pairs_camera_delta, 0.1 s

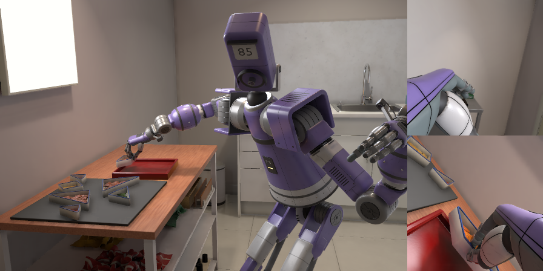R -336 104 1929, -25 88 42, -97 -21 -14, 0, tips 16 41 124, 21 55 126, 5 54 125, -13 52 121. L 345 41 909, -81 58 -3, 12 22 97, 96, tips 15 12 123, 21 -106 124, 4 -106 125, -13 -107 122. Base. Camera 550, -3 -98 -20

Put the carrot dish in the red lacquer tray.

R: position x=+0 y=+1 z=+0 rotation rx=+0.1 ry=-0.1 rz=+0.0 thumb thumb_x=+1 thumb_y=+32 thumb_z=-17 index index_x=-2 index_y=-24 index_z=-12 middle middle_x=+0 middle_y=-9 middle_z=-5 ring ring_x=+1 ring_y=-3 ring_z=-1 | L: position x=+0 y=+0 z=+0 | base forward=+0 left=+0 turn_left=+0.0
